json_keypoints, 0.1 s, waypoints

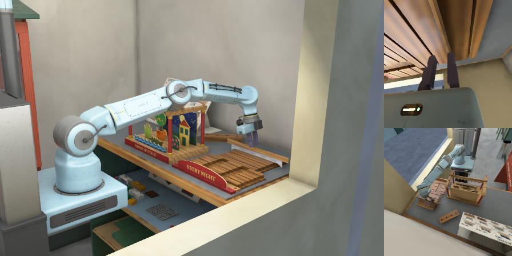R 780 -162 85, 5 -25 -97, 100 -1 5, 22. Camera -467 -1150 603, 64 71 -28, 75 -67 1
{"arm": {"points": [773.6, -132.7, 201.4, 758.6, -162.1, 84.1, 800.6, -162.5, 86.4]}}

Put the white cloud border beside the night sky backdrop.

{"arm": {"points": [779.2, -132.9, 192.5, 764.3, -162.4, 75.2, 806.3, -162.7, 77.5]}}
